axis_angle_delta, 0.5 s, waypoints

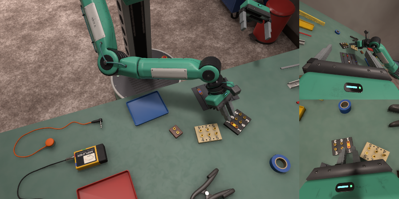R 778 36 910, 60 22 -77, 34 -94 0, 19. L 563 262 1052, 83 -51 -20, -41 -82 40, 110. Camera 989 -362 1646, -48 18 -86, 42 91 -4

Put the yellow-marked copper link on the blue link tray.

right position: 2.9 1.2 -3.0
left position: 0.0 0.0 0.0; rotation: 0.68 -0.73 0.09 0.1
